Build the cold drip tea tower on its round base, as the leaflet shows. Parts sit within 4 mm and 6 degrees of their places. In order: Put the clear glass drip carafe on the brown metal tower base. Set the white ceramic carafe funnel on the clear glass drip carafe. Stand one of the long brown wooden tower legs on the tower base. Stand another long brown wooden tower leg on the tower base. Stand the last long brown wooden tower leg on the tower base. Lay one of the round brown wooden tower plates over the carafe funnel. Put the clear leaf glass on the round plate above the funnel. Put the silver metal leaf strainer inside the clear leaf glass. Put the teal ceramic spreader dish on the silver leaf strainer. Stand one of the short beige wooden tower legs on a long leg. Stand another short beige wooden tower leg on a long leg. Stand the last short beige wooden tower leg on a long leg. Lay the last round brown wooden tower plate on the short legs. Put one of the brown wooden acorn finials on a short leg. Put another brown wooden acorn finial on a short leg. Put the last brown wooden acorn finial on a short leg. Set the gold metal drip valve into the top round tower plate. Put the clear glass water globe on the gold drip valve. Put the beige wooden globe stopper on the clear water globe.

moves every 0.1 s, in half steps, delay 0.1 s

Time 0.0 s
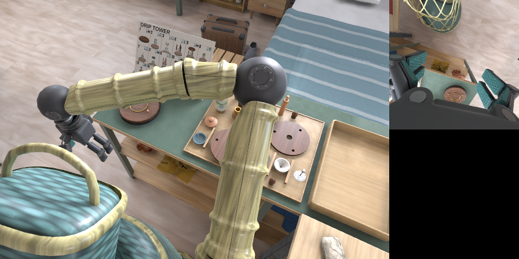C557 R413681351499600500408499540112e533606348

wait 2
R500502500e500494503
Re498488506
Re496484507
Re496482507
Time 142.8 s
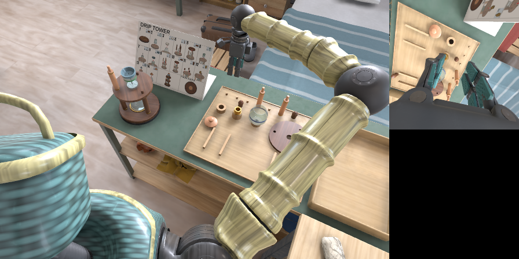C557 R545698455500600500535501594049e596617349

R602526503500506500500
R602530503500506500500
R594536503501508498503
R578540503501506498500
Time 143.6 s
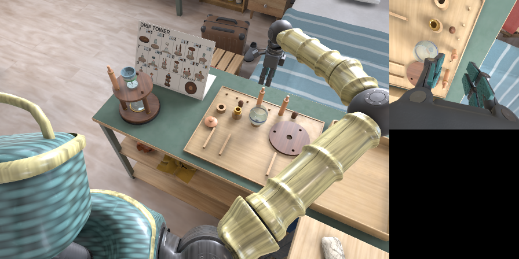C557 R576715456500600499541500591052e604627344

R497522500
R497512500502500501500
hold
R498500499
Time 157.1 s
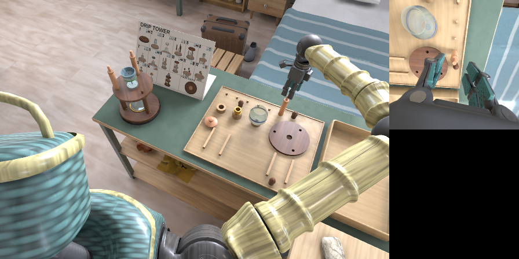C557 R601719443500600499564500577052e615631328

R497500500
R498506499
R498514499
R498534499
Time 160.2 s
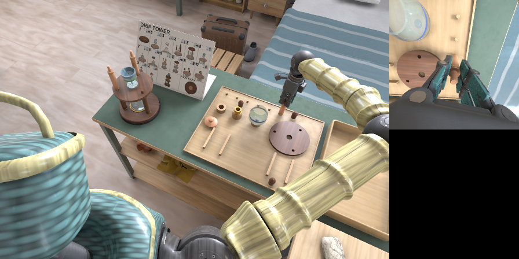C557 R601737443500600499563501577020e614636332

R494448500
R487432500
R467422499
R447422497
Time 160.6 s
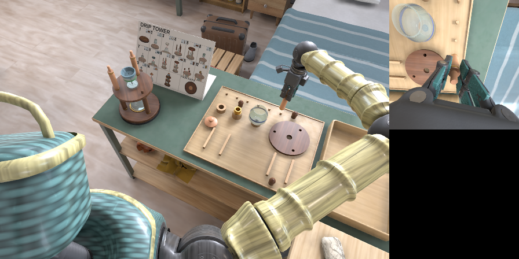C557 R599724443500600500564500577020e615633329

R429426500
R418434501
R411444501
R405450501
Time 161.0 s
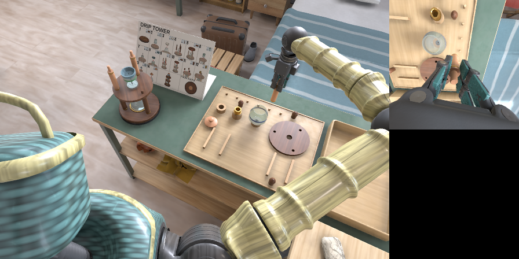C557 R581708443500600500564500577020e612624330

R402454501500500500500
R401458500
R401464500
R398466500e471480531
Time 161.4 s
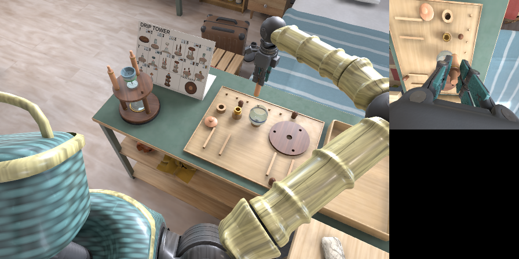C557 R559699444500600500564500577020e606616336

R399468502e467478533
R398468500e463472534
R398466500
R398468500
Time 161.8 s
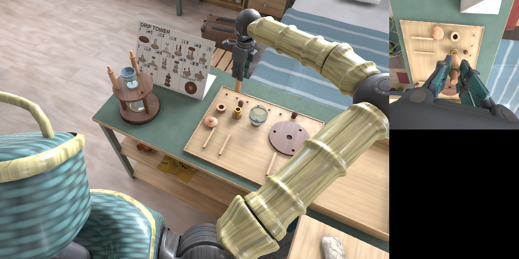C557 R539693444500600500564500577020e600612341

R398470500
R399470502
R399468502
R398468500
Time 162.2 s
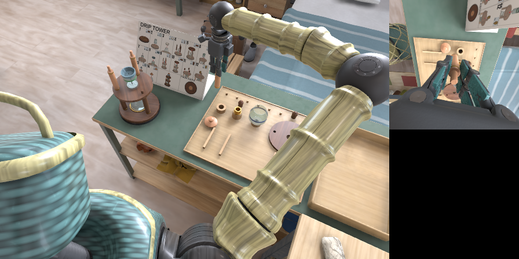C557 R514685444500600500564500577020e587604351

R398468500500500500500
R398468500
R398470500
R398472500
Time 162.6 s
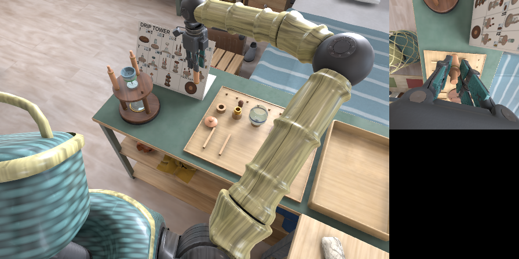C557 R492678444500600499564500577020e573598359

R398474500
R398476500
R395478500
R395484500
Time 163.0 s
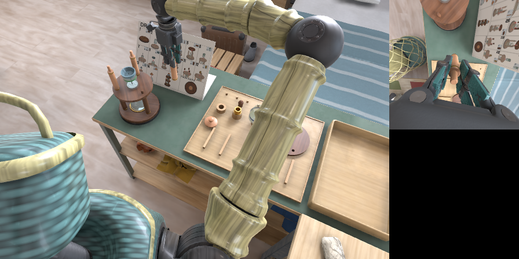C557 R469673444500600499564500577020e557593366

R397490502
R398496500
R403508500
R412520499
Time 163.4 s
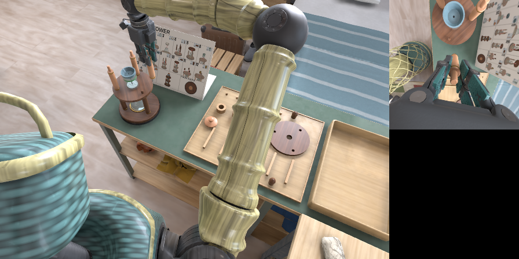C557 R446672445500600499564500577020e540592373

R436536501
R463550500
R487552500
R498544499
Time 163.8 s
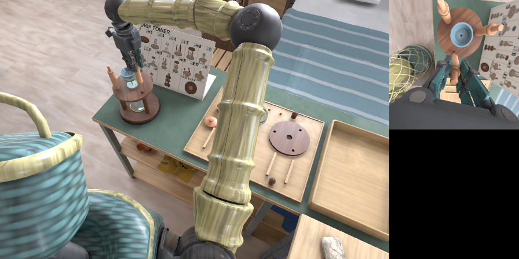C557 R436682445500600499564500577020e532595378

R498534499
R498526499
R500516500
R503510500
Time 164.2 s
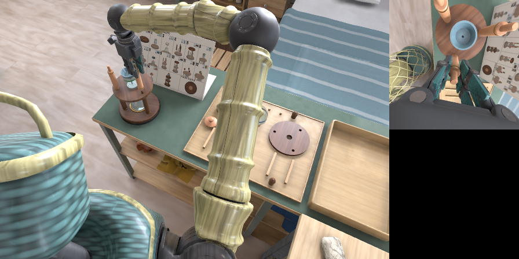C557 R436688445500600500564500577020e532598379

hold
hold
hold
R498502499
R498508499
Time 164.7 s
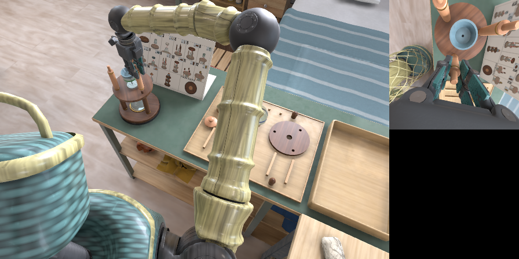C557 R437689445500600500564500577020e532598379

R498516499
R498520499
R498522499
R501522498
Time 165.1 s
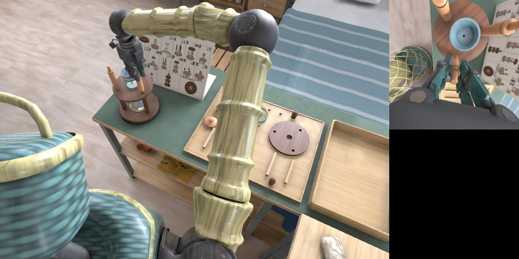C557 R436693444500600500564500577020e532600380

R500516500
R500508500
hold
hold
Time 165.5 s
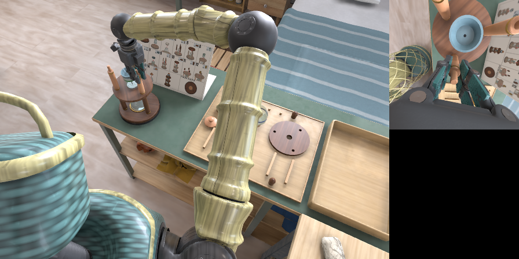C557 R437695444500600500564500577020e532601381

R498500499498500499515
hold
hold
hold
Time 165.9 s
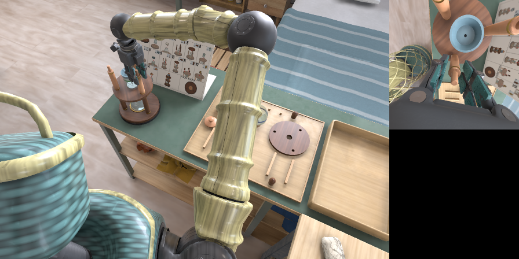C557 R436696444500600499564501577035e532601381

R500498500
R500494500
R500484500
R500470500
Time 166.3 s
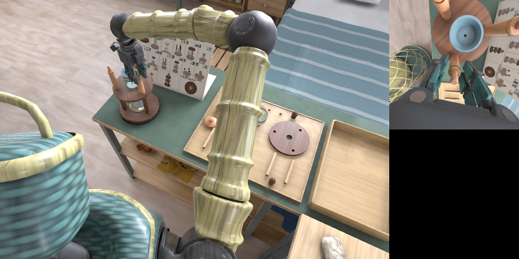C557 R436695444500600499564501577035e532601381

R500456500
R498444499
R505436497
R518432494502502501500
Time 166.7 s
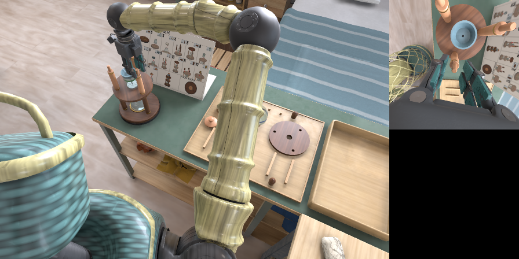C557 R437682444500600499564501577035e533596378

R542442488502504501504
R571462481502504501500
R590482477503506503506
R597498475505506504500
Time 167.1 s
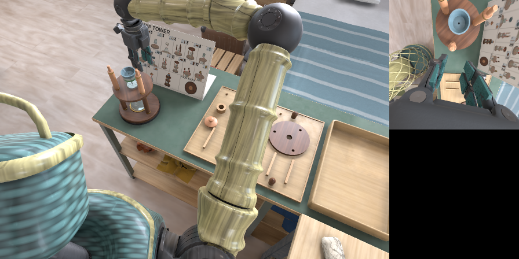C557 R451673441498600502566500575043e547591370

R600510474505506504504
R600520474502508504500
R600526474503508503504
R597534475503506503500
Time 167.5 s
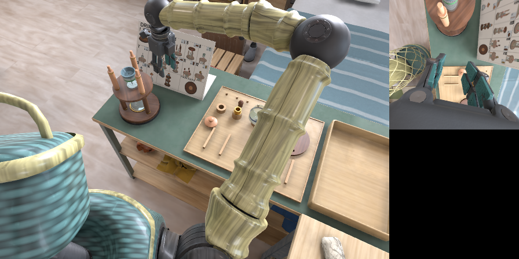C557 R473677435495600505570500571052e568593360

R597536475503506503503
R594538475503508503500
R593542476503508503504
R593546476503506503500
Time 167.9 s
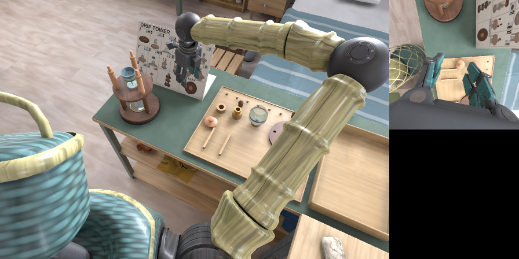C557 R492685430493599508574500568057e582597351

R592546475503506503504
R592546475503508503500
R590544477503508503504
R590544477503506503500
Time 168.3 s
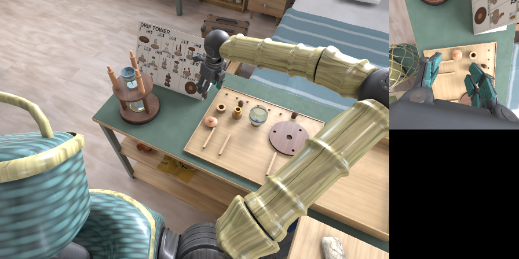C557 R515697424491599511578500563067e602608335

R592544475505506504503
R593546476505508504500
R592546478503508503504e555558431
R590546477504506501500e551560430
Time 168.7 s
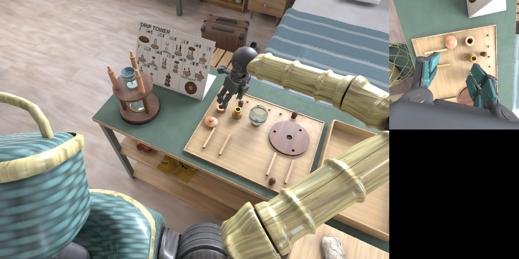C557 R536707419488598515581501559074e616620320

R590546477504506501504e548560428
R592544475504508501500
R592546475503508503503
R590546477503508503500
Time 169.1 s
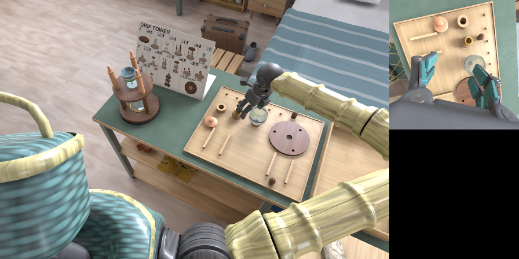C557 R554716414488597518583500555081e624630308

R589548478504508501504
R589550478504506501500
R586552478504506501503
R583556479504508501500
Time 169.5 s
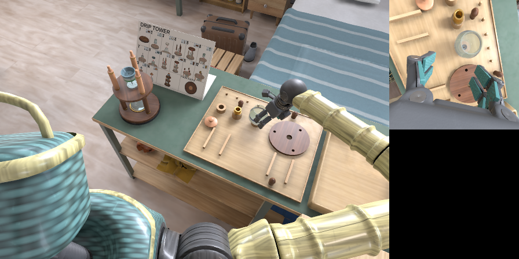C557 R577729409486596523586500550089e631646288

R575558479504506501500
R561558483504504501500
R542558488502504501500
R519554495
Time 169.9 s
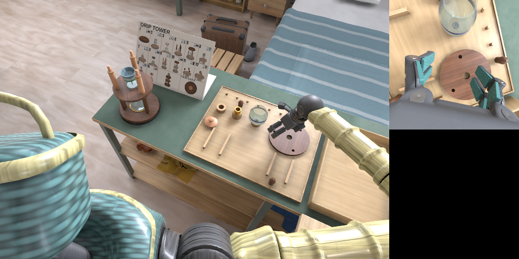C557 R591742405486596525588501547089e633654280

R503542500501500498503
R496532499
R496520499
R497510500
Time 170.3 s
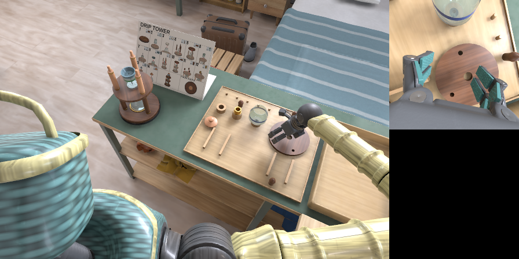C557 R592750405486596526588500547092e633653282

R497504500
hold
R497498500
hold
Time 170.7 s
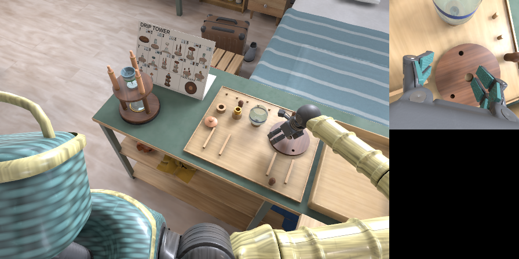C557 R591751405486596526588500547092e632653282

R501500498
R501504498
R497508500
R497516500
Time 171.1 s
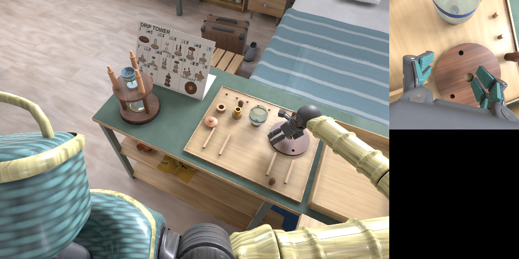C557 R592752405486596526588500547092e632653283

R497526500500500497500
R496530499
R496526499
R498518499
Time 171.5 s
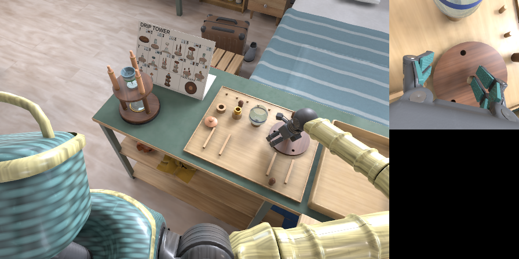C557 R591758405487596525588499547092e632652286

R500510500
R500506500
hold
hold
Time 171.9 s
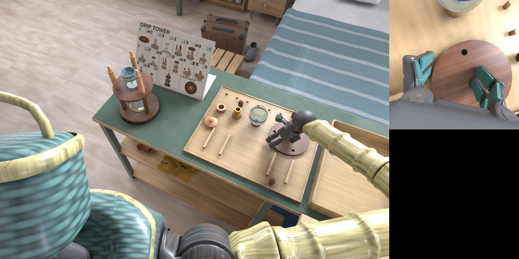C557 R592760405487596526588499547092e632652287

R498498499500500500460
R498498499500500500460
R497500500500500500460
R497502500500500500460
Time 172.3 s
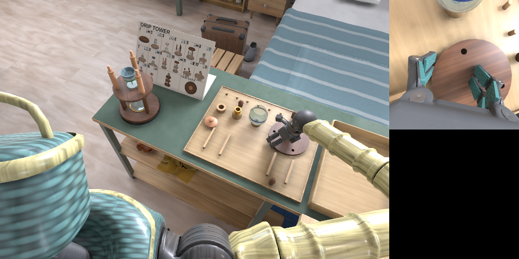C557 R592760405487596526588499547083e632652287

R498502499500500500490
R498502499500500500490
R498502499500500500490
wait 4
R499498502
R499490502
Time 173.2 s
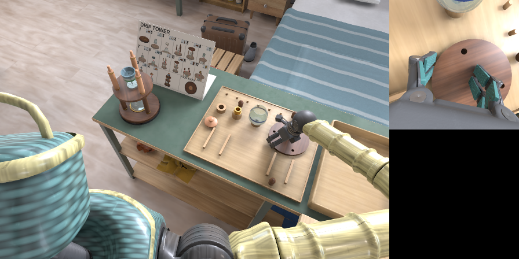C557 R592759405487596526588499547083e632652287

R499474502
R498454499
R496428499
R494412500
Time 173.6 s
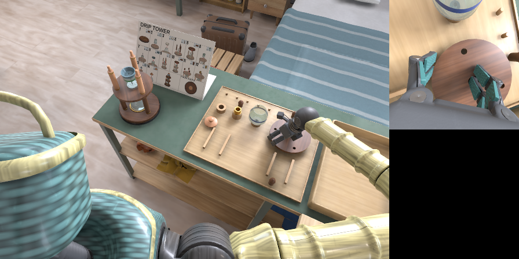C557 R592750405487596526588500547083e633653282

R490400502
R482392503498498499500
R472392505498496499500
R460398511500494500500
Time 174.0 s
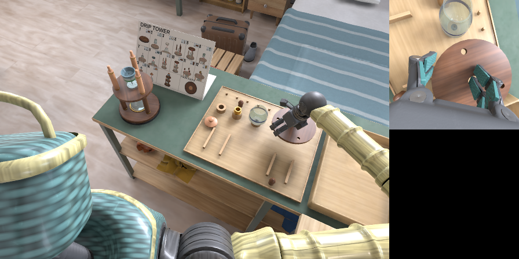C557 R588728405486596525588500548083e633654278

R437416515500492500500
R416434519498490499500
R404448521500488497500
R400454523501486498500e484450562
